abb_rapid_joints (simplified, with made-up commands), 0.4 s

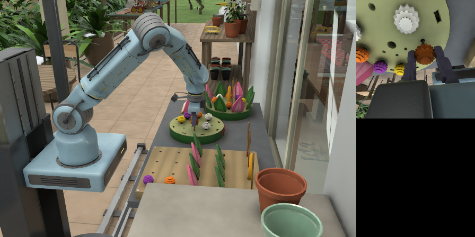R joints 0 41 44 109 -53 54 50, 474 249 56, -2 0 -100, 0 -100 0, 31. Torso joints 484. Base. Camera 576 -1049 629, -12 91 -40, 99 13 -1
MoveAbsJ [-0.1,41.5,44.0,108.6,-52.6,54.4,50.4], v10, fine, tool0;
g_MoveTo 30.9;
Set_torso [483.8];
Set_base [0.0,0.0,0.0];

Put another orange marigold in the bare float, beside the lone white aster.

MoveAbsJ [-1.6,43.5,41.8,109.5,-53.9,51.0,53.3], v80, fine, tool0;
g_MoveTo 28.4;
Set_base [0.0,0.1,0.0];
